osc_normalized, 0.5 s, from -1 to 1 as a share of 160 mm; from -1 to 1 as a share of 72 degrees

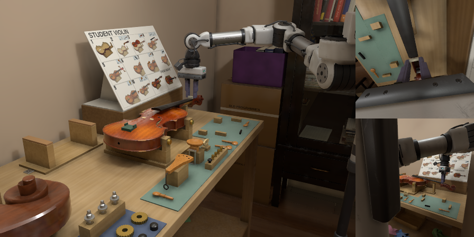R 772 -181 110, 0 0 -100, 99 -14 0, 23. Base. Camera 342 1081 464, 34 -88 -33, -93 -36 0

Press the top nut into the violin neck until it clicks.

[0.000, -0.002, -0.108, 0.000, 0.000, 0.000, 0.99, 0.000, 0.000, 0.000]
